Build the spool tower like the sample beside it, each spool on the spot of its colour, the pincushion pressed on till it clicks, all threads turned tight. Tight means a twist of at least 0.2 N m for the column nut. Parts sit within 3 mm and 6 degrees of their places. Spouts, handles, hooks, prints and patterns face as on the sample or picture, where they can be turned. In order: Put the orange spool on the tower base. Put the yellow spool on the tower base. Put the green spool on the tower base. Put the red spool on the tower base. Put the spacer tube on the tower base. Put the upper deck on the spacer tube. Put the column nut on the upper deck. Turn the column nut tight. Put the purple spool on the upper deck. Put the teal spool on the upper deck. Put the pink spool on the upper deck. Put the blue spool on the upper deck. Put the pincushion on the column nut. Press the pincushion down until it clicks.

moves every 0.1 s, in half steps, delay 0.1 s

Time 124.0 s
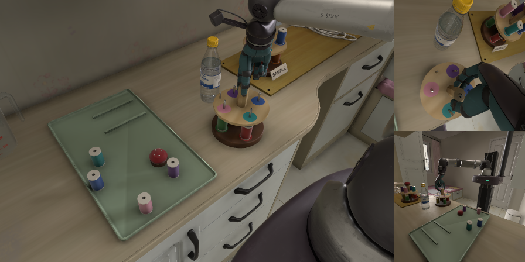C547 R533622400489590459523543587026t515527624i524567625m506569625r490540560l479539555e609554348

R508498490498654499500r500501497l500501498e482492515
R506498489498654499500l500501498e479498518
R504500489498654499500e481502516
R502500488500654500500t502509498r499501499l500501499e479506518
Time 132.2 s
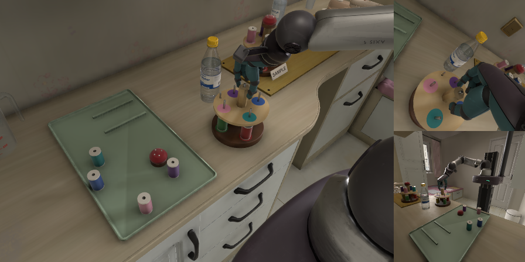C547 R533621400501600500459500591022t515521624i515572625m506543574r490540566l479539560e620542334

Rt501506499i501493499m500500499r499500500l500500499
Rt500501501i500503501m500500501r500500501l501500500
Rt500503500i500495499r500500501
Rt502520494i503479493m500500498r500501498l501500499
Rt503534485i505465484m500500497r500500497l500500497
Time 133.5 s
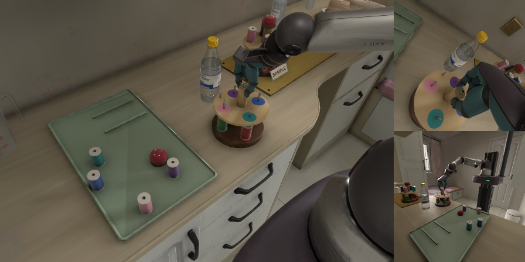C547 R533622400500600500460500592009t515530623i515566624m506543566r490540559l479539554e620543334

R501508498500544500500
R501508498498546499500m500501498r500501499l500501499
R501508498498546499500
R501508498498546499500e473508533
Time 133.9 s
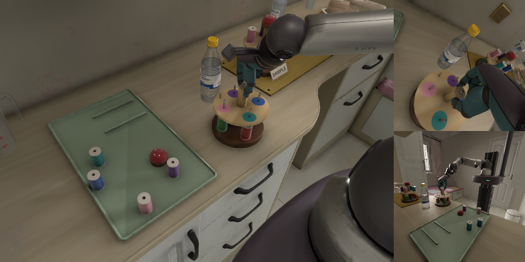C547 R532622400500600500481500598009t514530623i515566624m506544564r490541557l479540552e618545337

R501508498500546500500m500501499r499501499l500501499e470510534
R501508498500546500500e468512535
R501508498499546497500e467510537
R501508498499546497500e465510538
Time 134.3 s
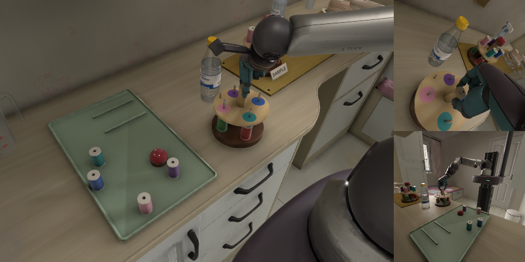C547 R532622400499600500505500600010t513530623i515566624m506545562r490542556l478541551e614546342

R503508497499546497500e465512536
R503508497498548499500t510535484i507463482r500501500
R503508497498546499500
R503508497498534499500
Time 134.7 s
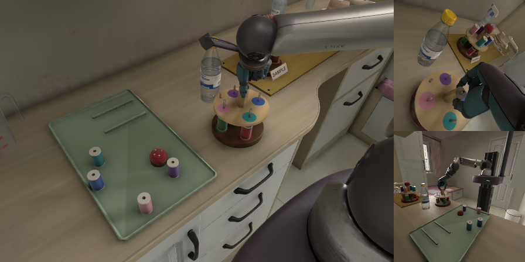C547 R532622400500600500529500596010t511530623i516565624m506545562r490542556l478542551e608547347

hold
hold
Rt511536483
hold
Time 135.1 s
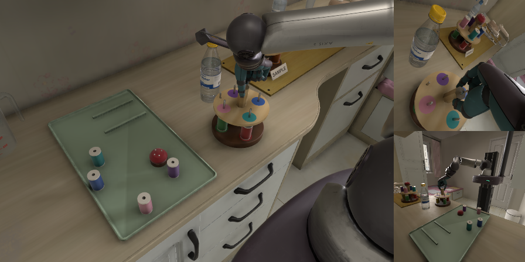C547 R532622400500600500542500591010t511530623i516565624m506545562r490543556l478542551e605547350

hold
R502508494500510500500
R501508496500518500500
R501508496500524500500
R501508496498524499500t512536483e483516517
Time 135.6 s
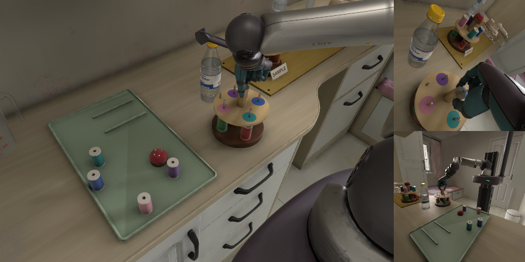C547 R532622400500600500545500589010t511530623i516565624m506545562r490543556l478542551e604547351

R501508496498518499500e489516513
Re493510508
hold
Rt514536483
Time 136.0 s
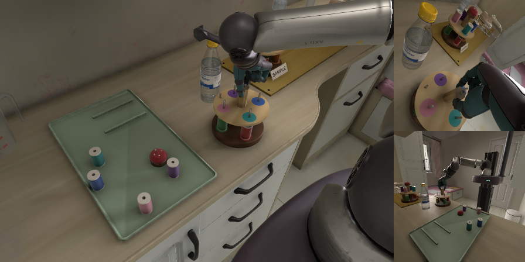C547 R532622400500600500554500584010t511530623i516565624m506545562r490543556l478542551e602548353

hold
hold
R502508494498512499500
R502506494498520499500i506465483
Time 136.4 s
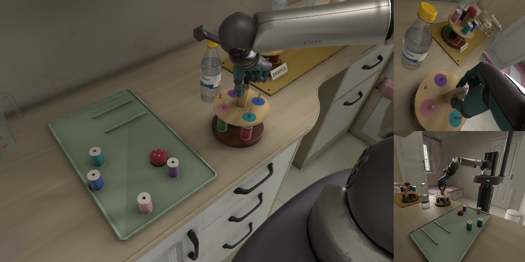C547 R532622400500600500554500584010t516529623i516565624m506545562r490543556l478542551e602548353

R502506494498520499500
Rt499531485
Rt493513494i505477487
hold
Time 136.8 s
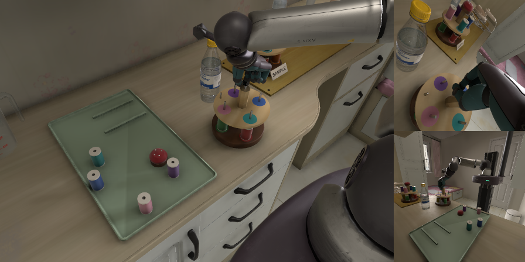C547 R532622401500600500562500579000t528556613i518548619m506545562r490543556l478542551e600549354

hold
hold
R498504493t491507497i504481489
R500506496t491504499i504483491
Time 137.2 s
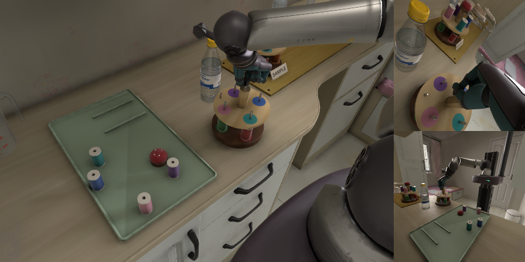C547 R532622401500600500562500578000t528557614i518548620m506545562r490543556l478542551e600549355

R500506500t491502500i503485492
R501506503i503486493
R500504504t490501500
R500504504i502487493
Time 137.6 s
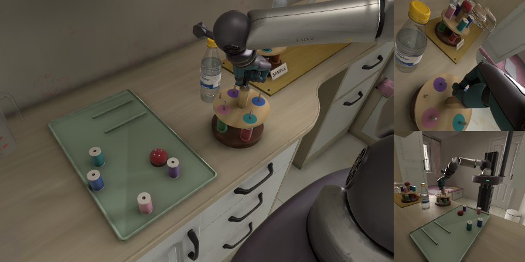C547 R532622402500600500562500578000t528557615i518547620m506545562r490543556l478542551e600549355

R500502504
R500502504
R502500505
R502500505i501487494
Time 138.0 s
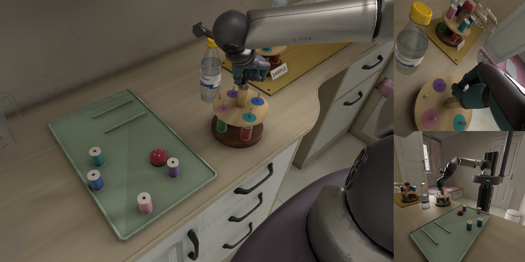C547 R532623404500600499562501578000t529555616i519547620m506545562r490543556l478542551e599549355

R500500506
R500500506t486484509i497515506m500498512r500497510l501498509
Ri497515505
Rt487486507
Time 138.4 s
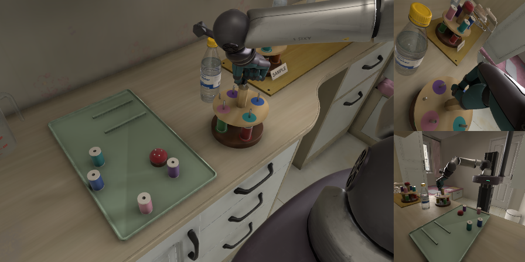C547 R532623405500600499562501578000t528553617i518547621m506544564r490542558l478541552e599549355

Rt490492504
R501498496t493498500i500497499
Rt496509496i503485495m500500498r500501498l500500498
R501498496t497519491i504476490m500500497r500500497
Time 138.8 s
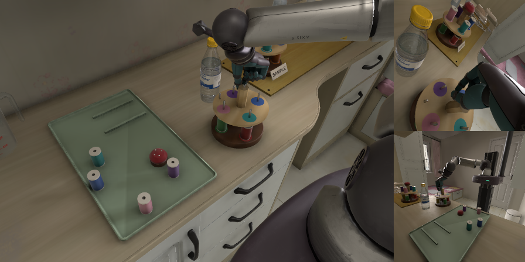C547 R532623406500600499562501578000t521544623i516559625m506543574r490540566l479539560e598549356

Rt498521489i505476488m500500497l501500497
Rm500500497r500500497l501501497
Rt498518490i503480490m500500497r500500497
R500492500t496509495i502489495m500500497r500500497l500500498
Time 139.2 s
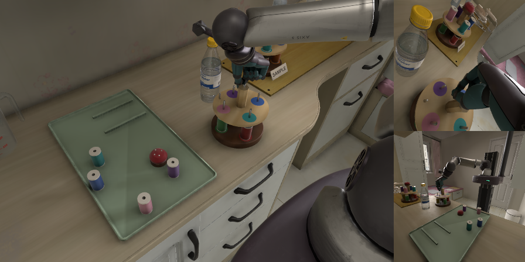C547 R532623406500600499562501578000t521547622i516554624m506543571r490540563l479540557e598549356

R497482501502500501500t495500499i500497499m500500497r500500497l500500498
R497464503t495494501i500503501m500500497l500500498
R496446499i499503501
R500440489t497494501i499504501m500500499
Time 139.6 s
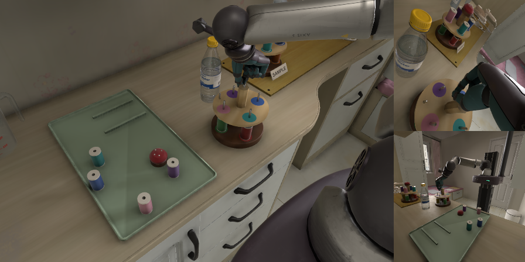C547 R532621406500600500562500578000t519544622i516555624m507543567r490540559l479540554e598548355

R503444475t498491501i499506501m500500502r500500502l500500502e509472486
R504460465t499488501i499509501m500500505r500500506l500499504e514482486
R506478462t499490501i499508501l500499503e513492488
R503490469m500500502
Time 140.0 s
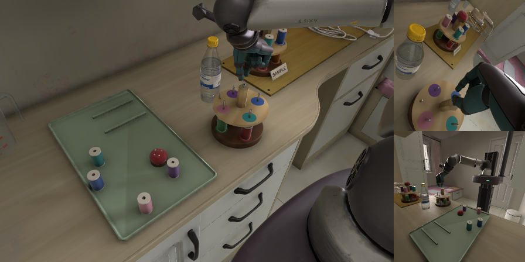C547 R532612404500600500562500578003t516534623i515562626m507543568r490540561l478540555e600543353

Rm500500502r500500502l500500502
Rm500500502
R501500496r500500501
Rm499500502l501500501
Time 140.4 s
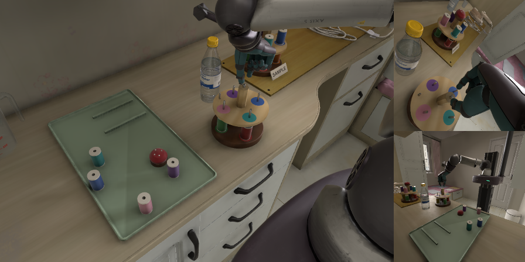C547 R532611400500600500562500578012t515528624i515567626m507543572r490540566l478539558e601542352

Rt500501500l501500501
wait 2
Rt500498501i500504501m500500502
Rt499488502i500516502m500501515
Rt499473502i504529500m499518538
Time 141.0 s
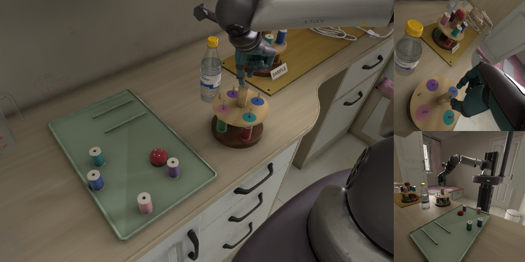C547 R533612400500600500562500578014t515528624i515570627m506543575r490540566l479539559e601543352

Rt500465499i507534496m499549547
Rt501470497i507525495m500559534
Ri505513497m502545514
Rm501522501
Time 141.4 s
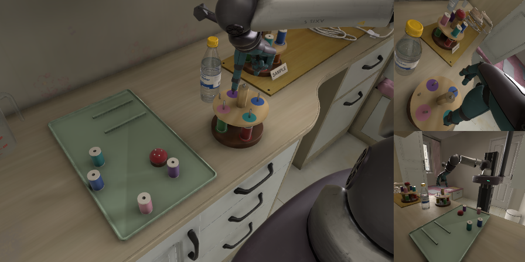C547 R533612400500600500562500578093t515492624i522606624m505593625r490540566l479539559e601543352

Ri501500500
hold
Rm500498500
Ri498500500m499481498
Ri495500500m499453483
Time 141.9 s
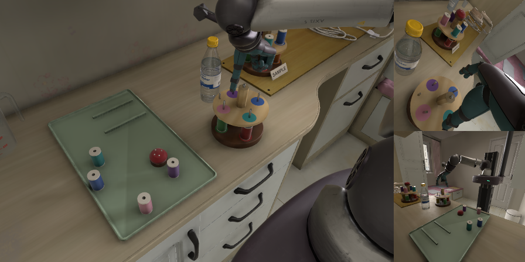C547 R533612400500600500562500578096t515488623i523607624m506605625r490540566l479539559e601543352

Ri493499500m500444459
Rm501460454
Ri497499500m501484467
Rm501497486
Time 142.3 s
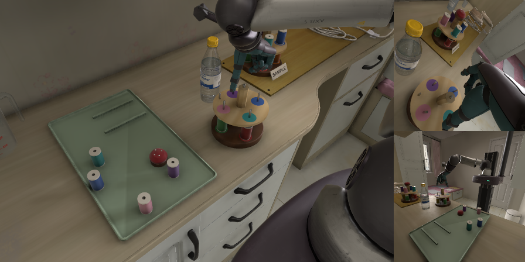C547 R533612400500600500562500578074t515488623i517606624m505547589r490540566l479539559e601543352

hold
Rt500502501i500496501
Rt500512502i500482502
R499500497500498500500t500511501
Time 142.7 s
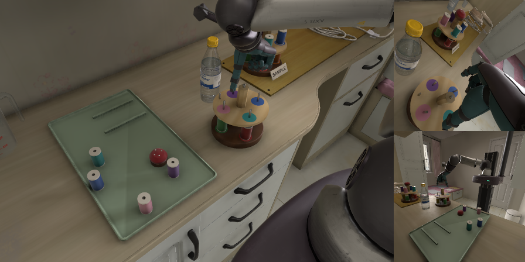C547 R533612400500600500562500578070t515489623i516603624m506544575r490540566l479539559e601543352

R499502497500496500500t499513500i499487500
R499502497500494500500t499510500i499489500
R501502496500492500500t500512500i500489500
R501502496t500513500i500488500
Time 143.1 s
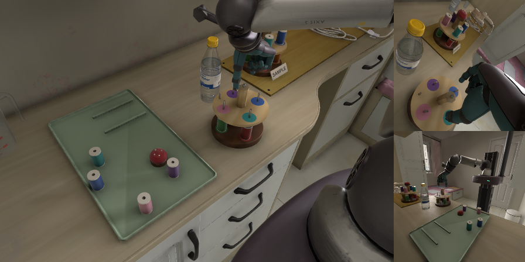C547 R532612400500600500560500580044t515505624i515583626m506544575r490540566l479539559e601543352

R501502496502494501500t500511500i500495500
R499502497502494501500t500510500i500495500
R499502497500494500500t500501500i500495500m500500499
R499502497500494500500i500498500
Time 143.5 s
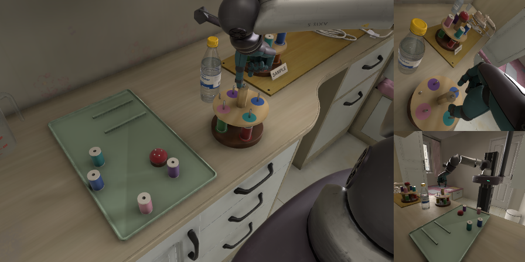C547 R532613400500600500558500582026t515518625i515575626m506544575r490540566l479539559e602543352

R501502496500494500500t500502499i500496499
R501502496500494500500t501515498i501486497m500500498r500500498l500500499
R501502496500492500500t500505500i499500500m500500501r500500501l500500501
R501502498i500504501m500500501r500500501
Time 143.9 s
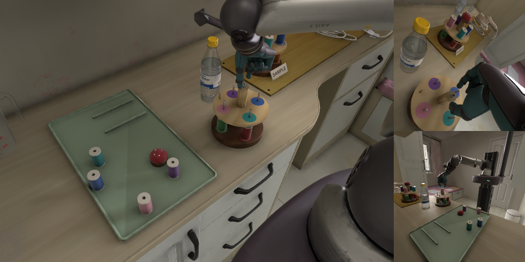C547 R532613400500600500555500584015t515524624i516565624m506544573r490540565l479539559e603543351

R501502498500494500500r500500501l500500501
R501502498500494500500
R500502496500494500500t500499500
R500502496500494500500
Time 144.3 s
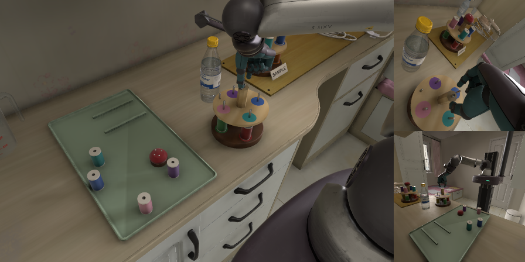C547 R533614400500600500552500586021t515522624i515572626m506544574r490540566l479539560e603543351

R499502497502494501500
R501502498502494501500
R501502498500492500500
R501502496
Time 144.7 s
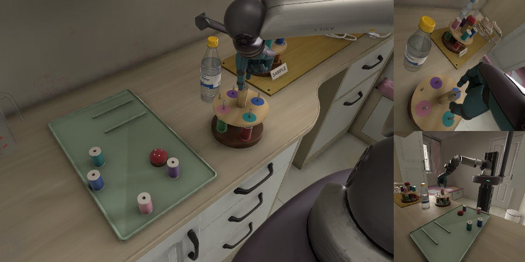C547 R532614400500600500549500587021t515522624i515572626m506544574r490540566l479539560e604543350

R499502497500494500500
R499502497500494500500
R499502497502494501500
R501502496500494500500
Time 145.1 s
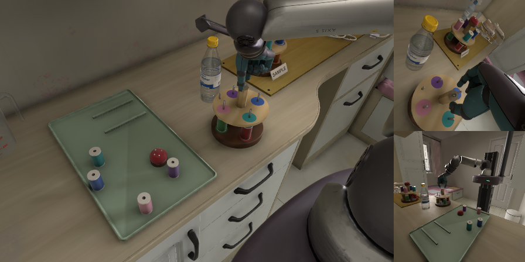C547 R532615400500600500546500589021t515522624i515572626m506544574r490540566l479539560e605543349

R501504496500494500500
R501504496500492500500e506506496
Re508508496
R499502497500494500500
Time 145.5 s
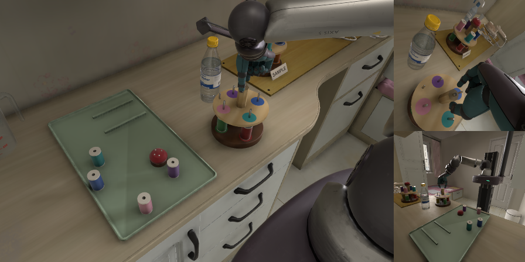C547 R532616399500600500542500591021t515522624i515572626m506544574r490540566l479539560e606543349

R499502497500494500500
R499502497500494500500
R501502498500494500500
R501502498502494501500
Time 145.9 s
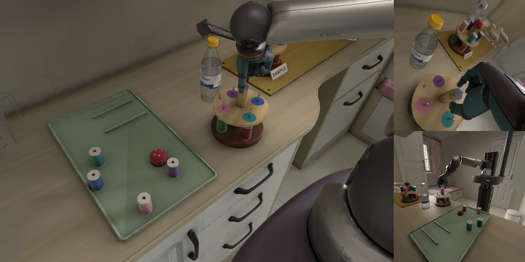C547 R532616399500600500539500592021t515522624i515572626m506544574r490540566l479539560e607544348

R501504498502494501500
R501506496500494500500
R501508496500494500500
R500510496
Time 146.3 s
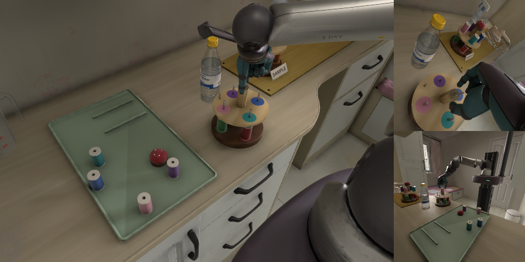C547 R532617399500600500536500593021t515522624i515572626m506544574r490540566l479539560e607544348

R499512497
R499512497
R499512497
R501510498
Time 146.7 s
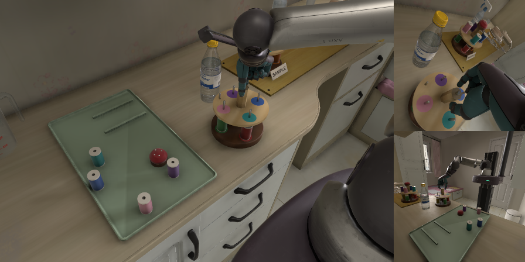C547 R532619399499600500535500594021t515522624i515572626m506544574r490540566l479539560e608545348

R501510498
R501510498
R501508498
hold
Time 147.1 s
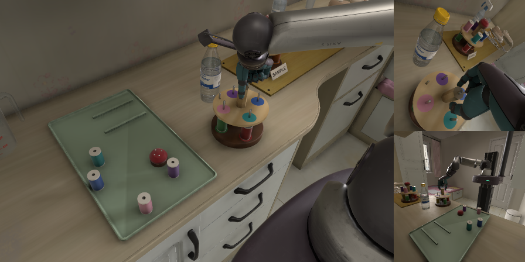C547 R532621399499600500535500594021t515522624i515572626m506544574r490540566l479539560e608546348

hold
hold
Rt500505500i499494500
R499498497
Ri500494500
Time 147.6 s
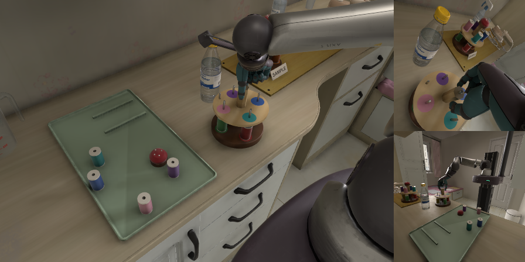C547 R532621399499600500535500594018t515524624i515570626m506544574r490540566l479539560e607546348

Rt500504500i501493500
Rt500504500i500498499
Rt500501500i500495499
Rt502521493i504476491m500500498r500501498l500500498
Rt505538482i508460480m500500497r500500497
Rt507547473i511452470m500500497r500500497l501500497
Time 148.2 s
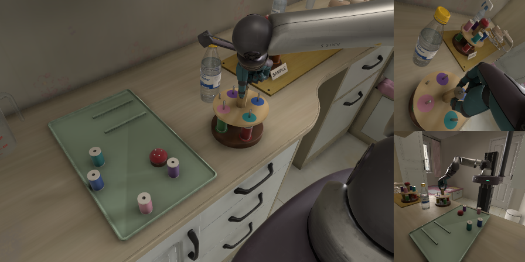C547 R532621399500600500535500594011t515528624i515565626m507544573r490540565l478539559e607546348

R499498497m500500497r500500497
Ri511452470m500500497r500500497l501501497
R500500500t507544474i511451469m500500497r500500497
Rt507543475m500500497r500500497l500500498
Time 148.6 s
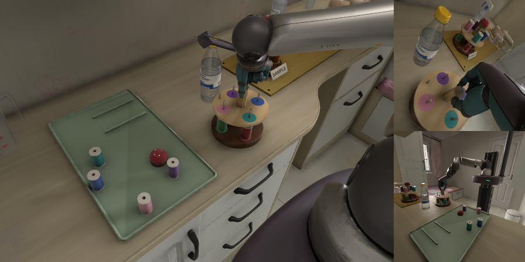C547 R532622399500600500535500594009t515531623i515567625m507544569r490540562l479540556e607546348

R499502502m500500497r500500497l500500498
R499504502500504500500
R499504502500514500500m500500497r500501498l500501498e490510511
R500504500500524500500
R502504501500530500500
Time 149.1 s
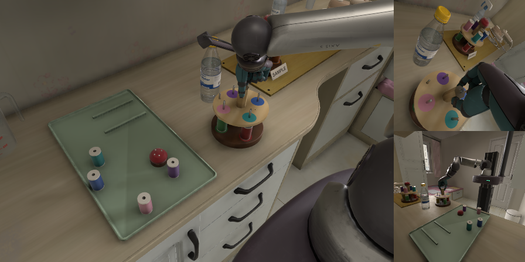C547 R532622399500600501536500593009t514531623i515567625m507544566r490540558l479540553e607547349

R502504501498530499500m500501498r499501499l500501498
R502502501498528499500
R502502501498524499500e479510518
Rr500501499
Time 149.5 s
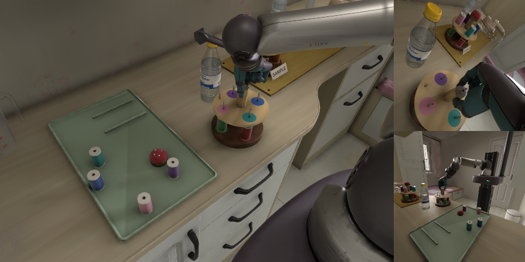C547 R532622399500600501550500587009t511532623i516567625m507545563r490541557l478542551e603547352

R502502501500510500500
hold
Rt513543476r500501499
hold
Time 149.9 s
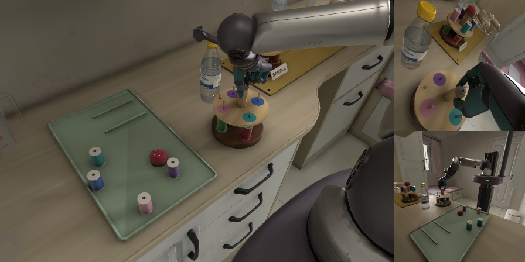C547 R532622399500600501556500583009t510532623i516567625m507545563r490542556l478542551e602548353

hold
R502502501500506500500t513542476i510451471
R502502501500514500500
R502502501500516500500
Ri510452472
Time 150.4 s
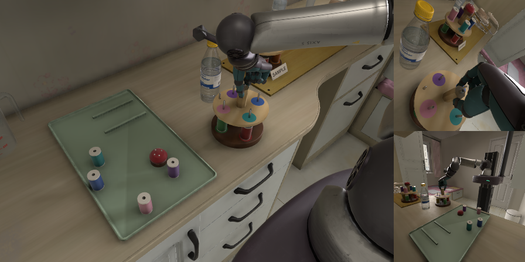C547 R532622399500600501559500581009t511532623i516567625m507545563r490543556l478542550e601549354

hold
Rt514542477
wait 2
R502502501500510500500t515542477i510453473
R502502501500516500500
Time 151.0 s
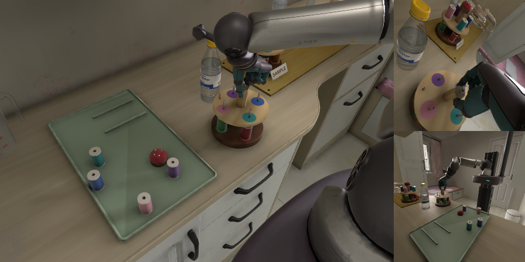C547 R532622399500600501561500579009t510532623i516566625m507545563r490543556l478542550e600549354

R502502501500516500500
hold
Rt516542476
hold
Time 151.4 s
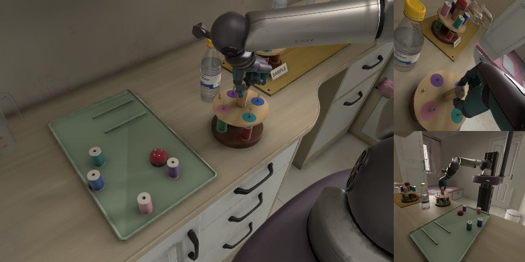C547 R532622399500600501566500575009t510532623i516566625m507545563r490543556l478542550e599549355

hold
Rt510523492i504474491
R502498501t499500500i500499500
R500496500t500498500i500502500
R500492500t500497500i499505500
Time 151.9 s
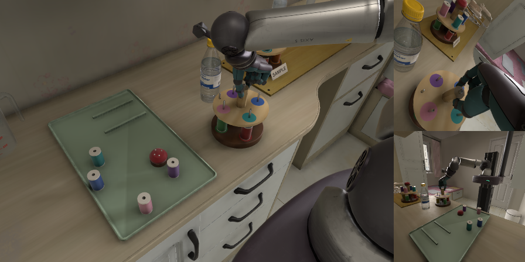C547 R532622399500600501567500574012t510529623i517567625m507545563r490543556l478542550e599549355

R500486500t502489500i499510500m500499503r500499502l500499501e500500500
R501476498t504488500i499510500m500499507r500497503l501498505
R501464498t504491501i499503500m500498507r500498506l500499504
R501454498t503498501m500499507r500499504l501498504
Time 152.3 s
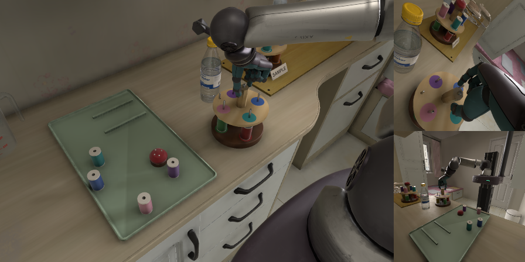C547 R532619400500600500567500574027t512519623i515577625m507544567r490541558l478540553e599549355

R501454498m499500505l500499504
R501462496t501502500r500500502l501499504
R500476496r500500502l500500504
Rr500500502l501500502
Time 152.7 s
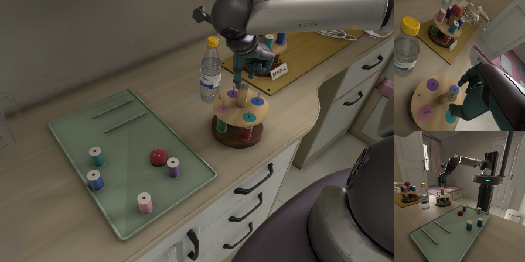C547 R532613400500600501567500574025t514519624i515575625m506543573r490540562l479539558e599545354

Rm500500501r500500502
Rr500500502
R501498498r500500502
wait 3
R501498498
hold
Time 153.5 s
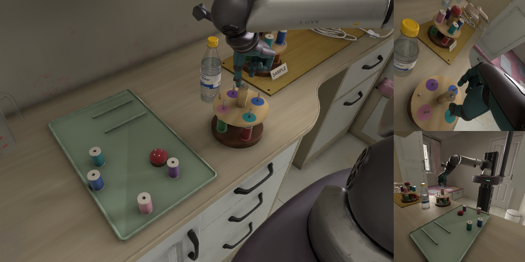C547 R532612400500600500567500574025t515519624i515575625m506543574r490540566l479539559e599544354

hold
Rt500499501i500501501m500500501
Rt500493502i501509502m500501512
Rt500482501i502519501m499511532
Rt501474499i505523499m498540547
Rt501476497i505520497m498561537
Ri507513497m501546519
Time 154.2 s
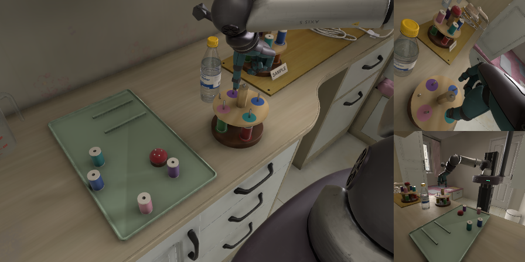C547 R532612400500600501567500574055t515503626i517593627m505554607r490540566l479539559e599544354

Rm502528502
Rm502510500
hold
hold
